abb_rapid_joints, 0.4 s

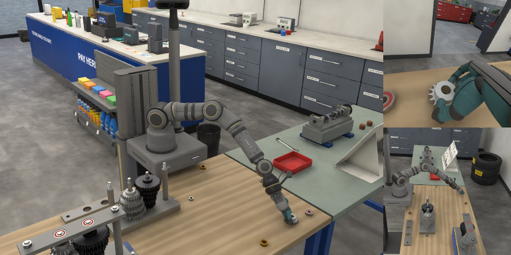R joints -36 71 -27 64 -22 11 109, 689 193 834, 35 40 -85, 74 -67 0, 21, tips 14 16 91, 14 61 91, 6 37 56. Torso joints 574. Base. Camera 1388 -784 1733, -74 53 -41, 59 81 0
MoveAbsJ [-36.2,70.7,-27.2,63.9,-22.5,10.5,109.3], vmax, fine, tool0;
g_MoveTo 20.5;
Set_thumb [13.6,16.0,90.7];
Set_index [13.7,61.3,91.1];
Set_middle [5.7,36.8,56.0];
Set_torso [574.1];
Set_base [0.0,0.0,0.0];

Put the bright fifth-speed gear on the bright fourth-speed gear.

MoveAbsJ [-36.0,68.3,-26.5,65.0,-22.7,11.3,108.1], vmax, fine, tool0;
g_MoveTo 5.5;
Set_thumb [14.2,24.7,88.2];
Set_index [15.0,52.7,88.0];
Set_middle [5.7,36.8,54.0];
Set_base [0.1,0.0,0.0];
